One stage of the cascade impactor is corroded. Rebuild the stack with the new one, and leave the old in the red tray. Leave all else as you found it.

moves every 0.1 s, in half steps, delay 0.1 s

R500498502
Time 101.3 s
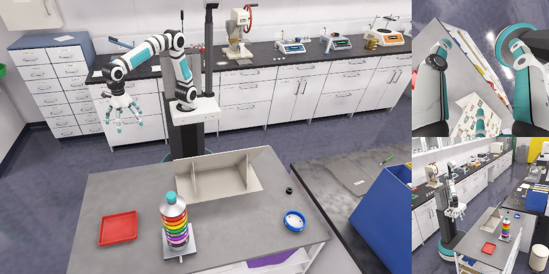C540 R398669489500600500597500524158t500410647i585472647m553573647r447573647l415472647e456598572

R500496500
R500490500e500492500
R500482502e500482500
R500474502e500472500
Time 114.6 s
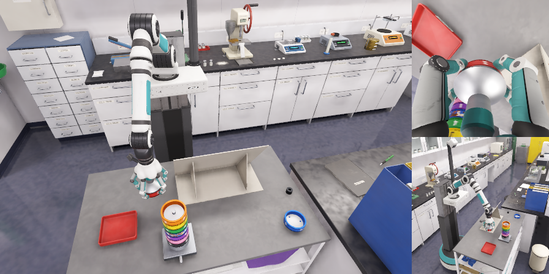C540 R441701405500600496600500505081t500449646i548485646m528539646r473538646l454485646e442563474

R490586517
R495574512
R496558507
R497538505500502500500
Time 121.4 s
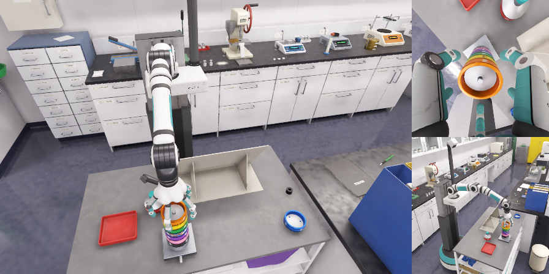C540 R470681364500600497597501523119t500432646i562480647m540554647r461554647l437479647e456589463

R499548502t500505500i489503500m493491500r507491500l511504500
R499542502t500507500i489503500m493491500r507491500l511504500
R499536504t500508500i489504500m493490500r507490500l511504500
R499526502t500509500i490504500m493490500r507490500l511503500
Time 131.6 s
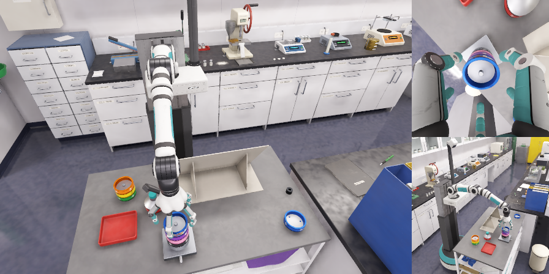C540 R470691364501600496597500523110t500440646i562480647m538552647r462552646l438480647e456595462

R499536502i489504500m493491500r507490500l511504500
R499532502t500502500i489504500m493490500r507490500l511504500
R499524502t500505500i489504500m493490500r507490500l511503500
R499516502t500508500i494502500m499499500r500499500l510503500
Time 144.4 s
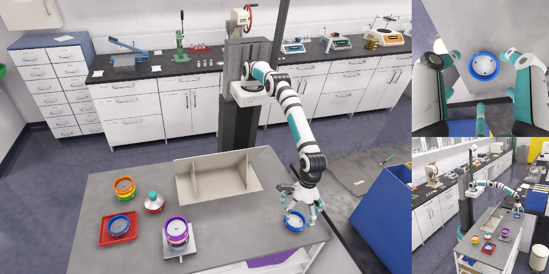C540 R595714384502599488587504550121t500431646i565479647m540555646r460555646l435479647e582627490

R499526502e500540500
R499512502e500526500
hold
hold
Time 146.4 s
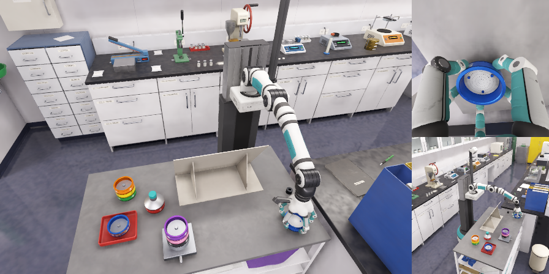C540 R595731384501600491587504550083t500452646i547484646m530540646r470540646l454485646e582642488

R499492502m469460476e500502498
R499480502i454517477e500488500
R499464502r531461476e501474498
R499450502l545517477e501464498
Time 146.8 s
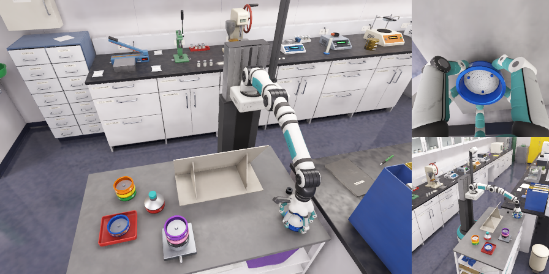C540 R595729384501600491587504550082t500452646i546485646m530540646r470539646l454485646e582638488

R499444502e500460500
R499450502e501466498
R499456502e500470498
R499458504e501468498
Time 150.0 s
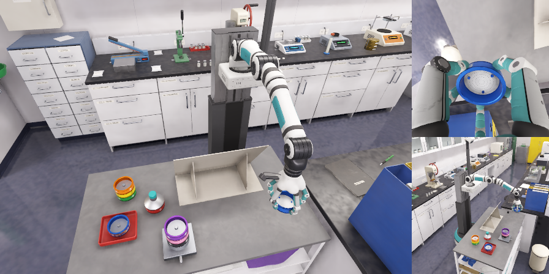C540 R568690379501600490587504550083t500453646i547485646m530541646r470540646l454486646e555600483

B498437500
B498434500
B498431500
Rt500528489m467462476r533462476 B498430500
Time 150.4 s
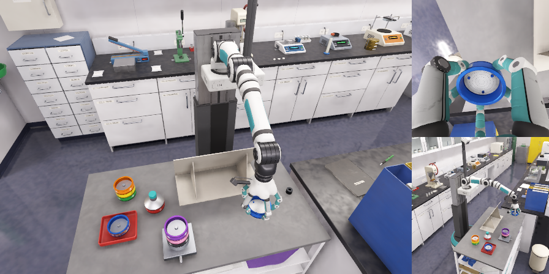C540 R540690374501600490587504550083t500453646i547485646m530541646r470540646l454486646e527600478

B498429500
B498429500
B498430500
B498432500
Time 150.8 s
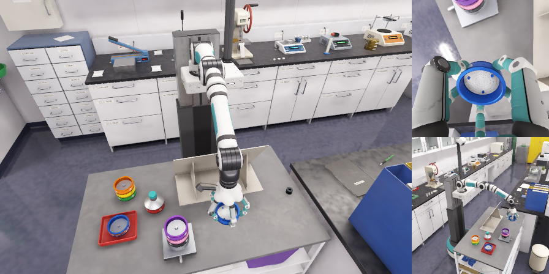C540 R510690367501600490586504550083t500453646i547485646m530541646r471540646l454486646e497600472

B498435500
Rt500528490i456520478l543518478 B498439500
B498445500
B499450500
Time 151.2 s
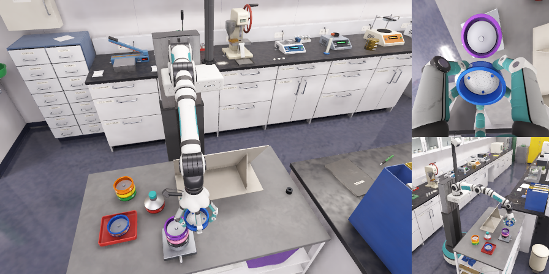C540 R484690362501600490586504550083t500453646i547486646m530541646r470540646l454486646e471600466

B499456500
B499463500
B499470500
B499478500
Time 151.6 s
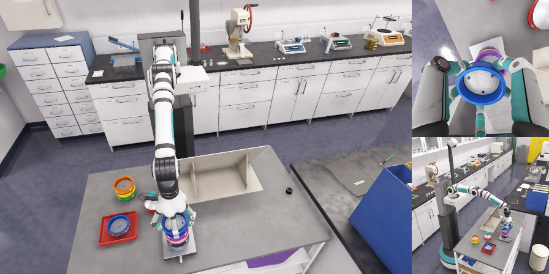C540 R467690359501600490586504550083t500453646i547486646m530541646r470540646l454486646e455600463

B500486500
B500494500
hold
Rt500527490i457520478r534463476
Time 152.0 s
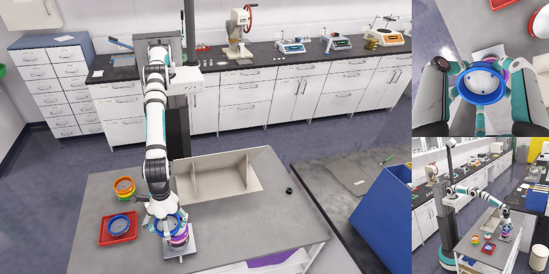C540 R464690358501600491586504550083t500453646i547486646m530541646r470540646l454486646e451600462

hold
hold
hold
R500496508500484500500
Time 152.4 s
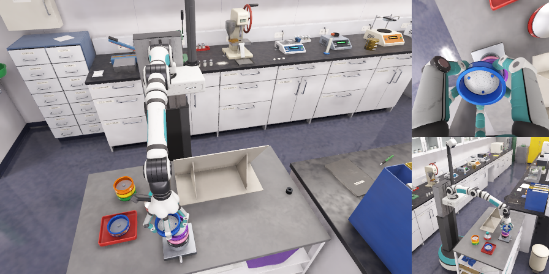C540 R464690358501600490586504550083t500453646i547486646m530541646r471540646l454486646e451600462

R503498514500470500500
R506496515500464500500
R504496516500464500500
R503498514500464500500
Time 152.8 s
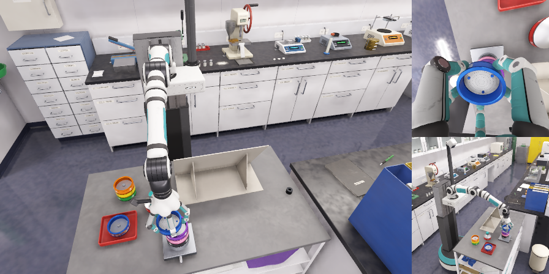C540 R466690361503600491571504570083t500453646i547486646m530541646r471540646l454486646e451596463

R503498514500464500500t500526491m466462476l542519478
R505496513500466498500
R505496513500466498500
R503498514500466500500
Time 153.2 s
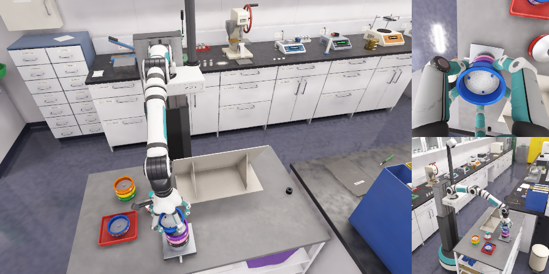C540 R467691363506600492551504586083t500453646i547486646m530541646r471541646l454486646e451593463

R503498512500470500500
R500496510500482500500
hold
R499494502
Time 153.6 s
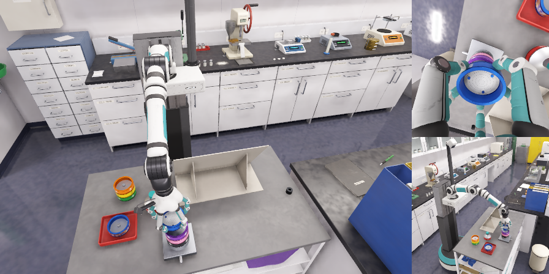C540 R467691364507600493537504593083t500453646i547486646m530541646r471541646l454486646e451592464

R499496502500500500500
R499498502
R504504501
R509514502
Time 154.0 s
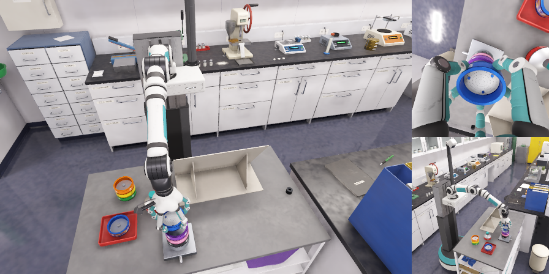C540 R468692364507600493537504593083t500453646i547486646m530541646r471541646l454486646e451593463

R511526501
R508534500t500525492i458521479m466463476r535464476l542519479
R504530501
R499520502
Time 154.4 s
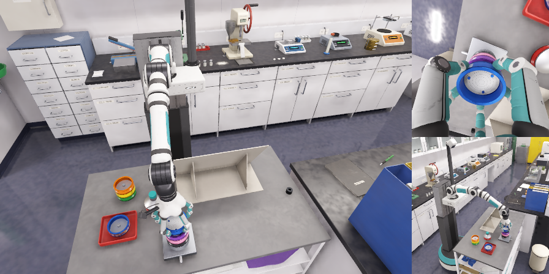C540 R470699364507600494537503593083t500453646i547486646m530541646r471541646l454486646e453599462

R497510503
R497508505
hold
hold
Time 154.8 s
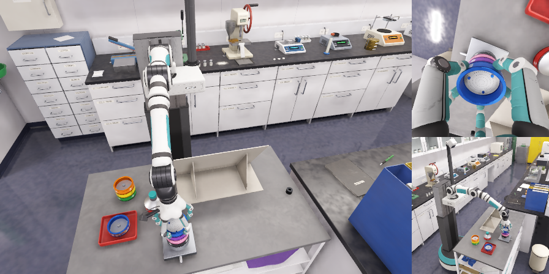C540 R470701364507600493537504593083t500453646i547486646m530541646r471541646l454486646e453601462

R499502502
R499504502t500519494i467517486m474469485r528471484l533513486
R499502502t500506499i488506498m490489498r510489498l512506498
R499498502t500499500i500500501m500500501r500500501l500500501
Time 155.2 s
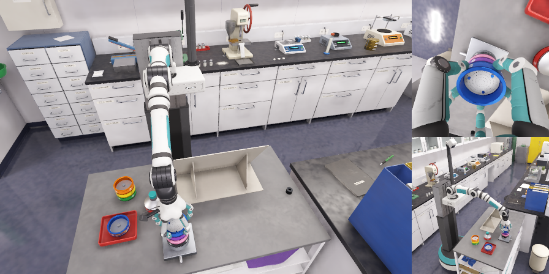C540 R470701364507600494537503593084t500453646i547486646m530542646r470541646l454486646e453602462

hold
Rt500499500i500500499m500500499r500500499l500500499
Ri500500499m500500499r500500499l500500499
R499494502t500497500i502500499m501502499r499502499l498500499
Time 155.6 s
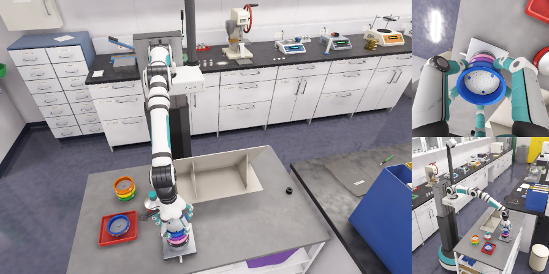C540 R470701364507600494537503593088t500451646i549485646m532543646r469543647l452485646e453601462

R499480502t500492500i506498500m503505500r497505500l493498500
R499464502t500491500i508497500m504506500r496506500l491497500
R499448504t500494500i505497500m502503500r497503500l494497500
R495440505r499501500l498498500
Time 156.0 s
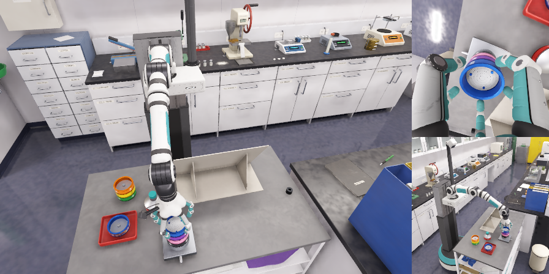C540 R470694364507600493537504593102t500442646i556483646m535548646r466548646l445483646e452596463

R483448506500504500500m499499500r500499500
R466462511500512500500
R440478517500518500500
R419490522500524500500
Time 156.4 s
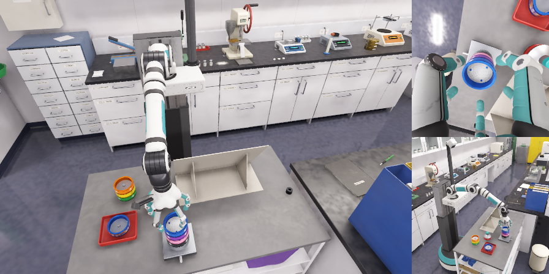C540 R463686366506600492544504590101t500442646i556482646m534548646r465547646l445482646e449586465

R403504526500528500500
R398512529500528500500
R398520529502528500500
R402528528504528501500
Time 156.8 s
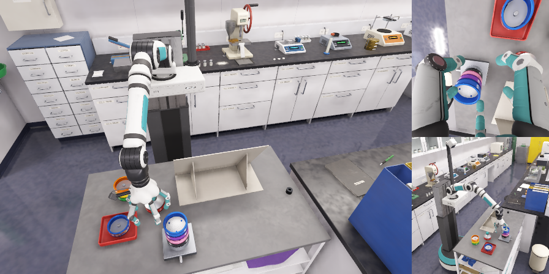C540 R442689371505600492562504578101t500442646i556482646m534548646r465547647l445482646e440579467

R403536526505528503500
R405542525505528503500
R410548526505526503500
R414554525507524502500
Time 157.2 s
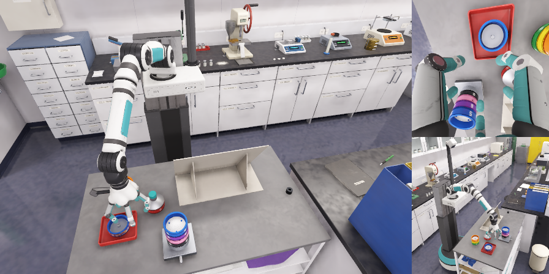C540 R421698376502600495577502564101t500442646i556482646m534548646r465547647l445482646e430582466

R423560521507522502500
R434566518507520502500
R456562513504514501500
R473554509502508501500
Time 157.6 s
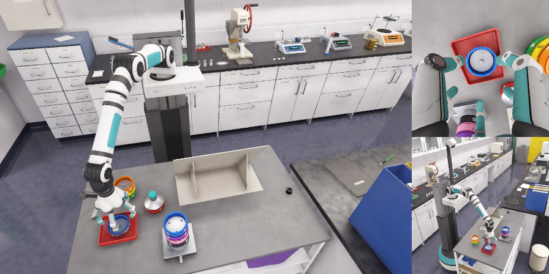C540 R407712380501600500585499552101t500442646i556482646m534547646r465547647l445482646e423594464

R487538505500504502500
R497524503
R500508502
hold
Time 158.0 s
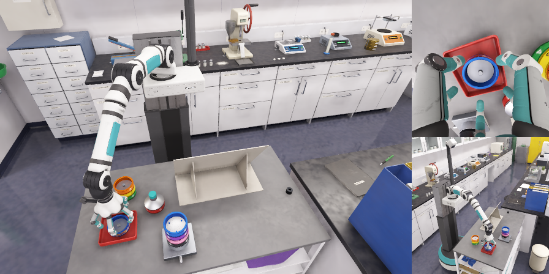C540 R405718380500600500586500551101t500442646i556482646m534547646r465547647l445482646e423599464

hold
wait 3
R503498503
hold
R502498501
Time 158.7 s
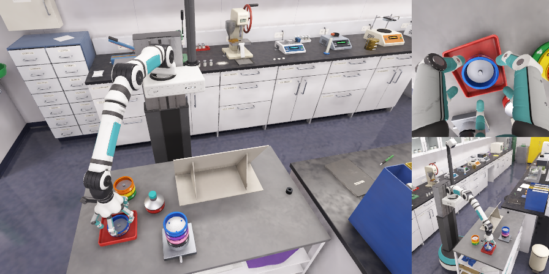C540 R405718380500600500586500551101t500442646i556482646m534547646r465547647l445482646e423599464

hold
hold
R500500502t500502500i498501500m499498500r501499500l502501500
R500504502t500505500i495502500m497496500r503496500l505502500
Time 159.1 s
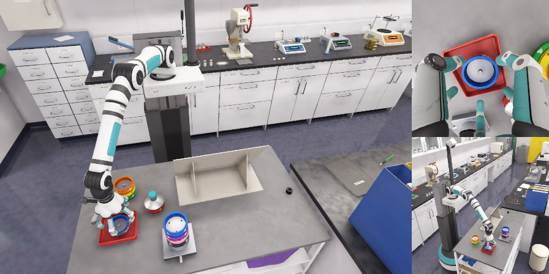C540 R406719380500600500586500551100t500442646i556482646m534547646r466547647l445482646e423599464

R499504502500502500500t500509500i492503500m495493500r505493500l508503500
R499504502t500511500i490503500m494491500r507491500l510503500
R500502502t500511500i489504500m493490500r507490500l511503500
R500504502t500511500i489503500m493491500r507490500l511503500
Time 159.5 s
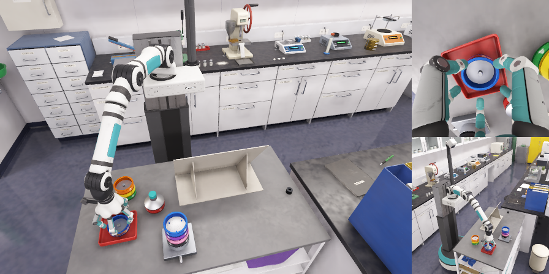C540 R405720380500600500587500550079t500454646i546485646m528539646r472538647l455485647e423601463

Rt500511500i489503500m493491500r507490500l511504500
R499504502t500511500i489503500m493491500r507491500l511504500
R500504500t500511500i489504500m493491500r507491500l511504500
R500504502t500511500i489504500m493490500r507490500l511503500
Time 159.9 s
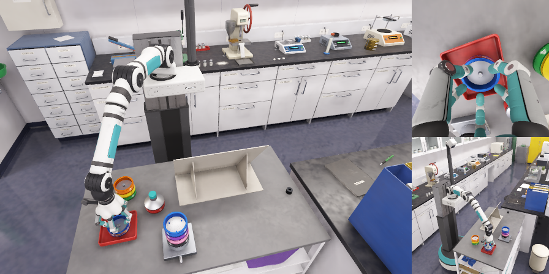C540 R405721380500600500587500550052t500467646i533489646m520528647r480528647l467490647e423602463

R500504502t500511500i489504500m493490500r507490500l512504500
R499504502t500511500i489504500m493490500r507490500l512504500
R499504502t500502499i496501498m497496498r503496498l505501498
R500502502t500512494i481506490m489484490r512484490l518506490
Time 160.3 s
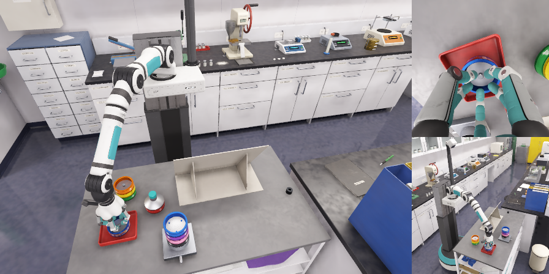C540 R405723380500600500587500550027t500479646i522493646m513518647r487517647l480493647e422603463

R500502502t500501500i498500500m499498500r502498500l502501500
R500504502t500501502i500500502m500500502r500500502l500500502
R500510502t500498504i504499505m503504505
R500514502t500508496i489504494m493491494r507490493l511503494
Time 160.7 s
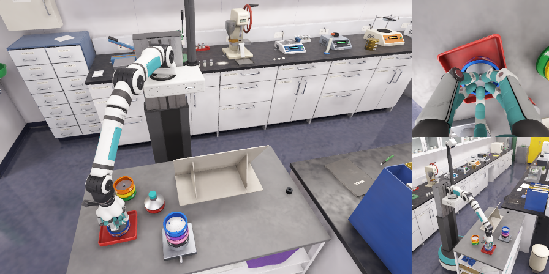C540 R405724380500600500587500550020t500481646i518494646m511515646r490514646l483495646e422605463

R500516502t500501500i501500501m500500501r500501501l500500501
R500514502i501500501
R500512502
R501514504
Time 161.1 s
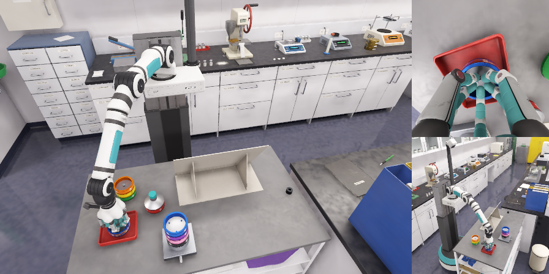C540 R405728380500600500587500550018t500483646i516495646m510514646r490514646l484495646e423608463

hold
Rr499501500
Rl498499500
hold
R500506502t500501501i499500501m499499501r500500501l500500501
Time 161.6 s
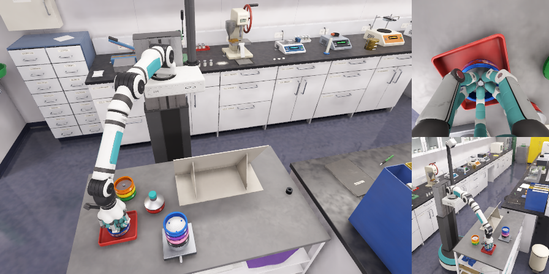C540 R405728380500600500587500550018t500483646i517495646m510514646r490514646l484495646e422609463

Rt500504500i496501500m497497500r502497501l503501501
R501508504t500504500m497496500
R501510504t500505500i495501500m497496500r503496500l505502500
Rt500505500i500499500m500501500r503496500l505502500
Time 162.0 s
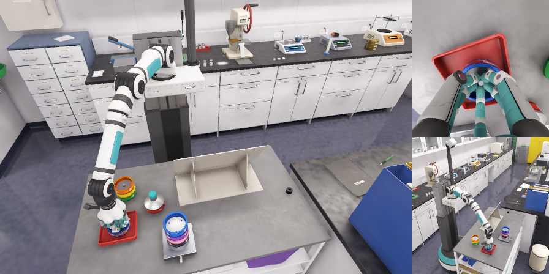C540 R405728380500600500587500550011t500487647i514495647m508511647r492511647l487496647e423609463

Rt500499500i501500500m501501500r503496500l505502500
Rr500499500
Rt500505497i491503496m494492496r503494496l506502496
Rt500512494i484505491m490487491r507488491l512504491
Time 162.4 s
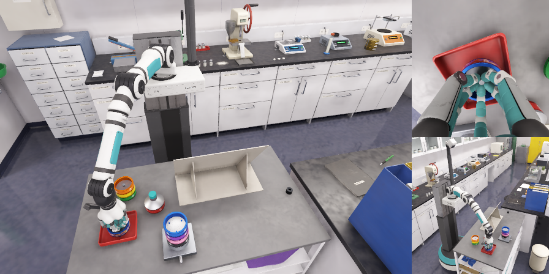C540 R405728379500600499587500550011t500487646i515495647m509512647r494510647l491497647e423609463

Rt500515492i479507488m487483488r510484487l517506487
R499508504t500513493i481506489
R499498504i482506489r510485489
R499488506
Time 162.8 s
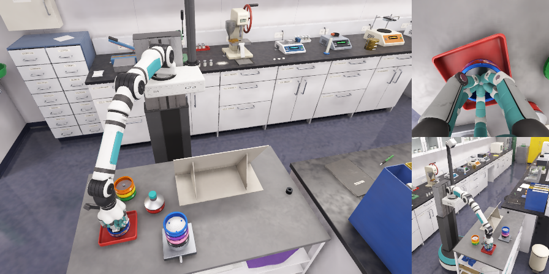C540 R405728380500600500587500550007t500489646i513496646m507511646r494509646l491497646e423609463

R499476504
R500466502
R502456501
R506446501
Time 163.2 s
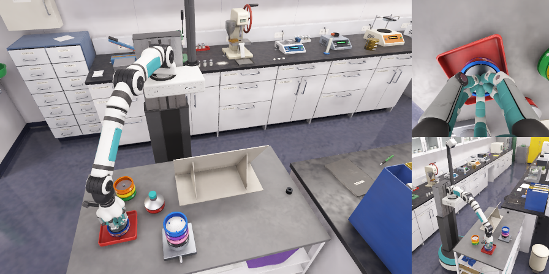C540 R405722380500600500587500550007t500489646i513496646m507511646r494509646l491496646e423603463

R524434496m490484489l516507489
R545430491498500500500
R565428486
R576428483498500499500
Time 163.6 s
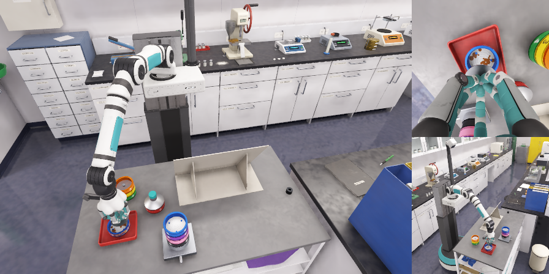C540 R414708378500600499587501550007t500489646i513496646m507511646r494509646l491497646e427591464

R582432482
R586436481498500499500t499513492r512486488
R588440480
R590444482t499513492m490483488r511486489l515507489
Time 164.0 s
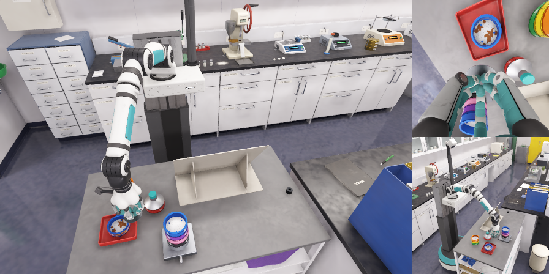C540 R433694373500600497587501550007t500489646i513496646m507511646r494509646l491497646e437584465

R594450479
R596456479
R596464479
R594472479
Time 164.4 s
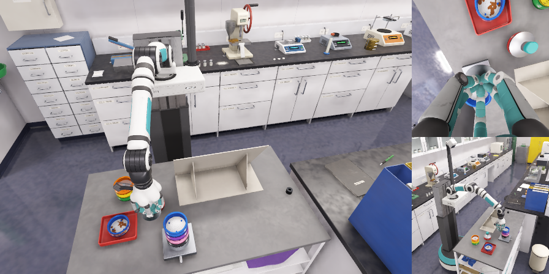C540 R453685368500600497587501550007t500489646i513496646m507511646r494509646l491497646e446585465

R582484482
R567496486
R545506491
R526512496t499513493r511486489l515506491
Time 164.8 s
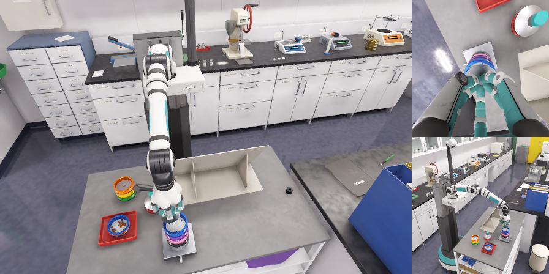C540 R469684365500600497587501550007t500489646i513496646m507511646r494509646l491497646e454593464

R508512498t499513493
R502510500498498499500t499513493
Rt499513492l515506490
Rt499513492
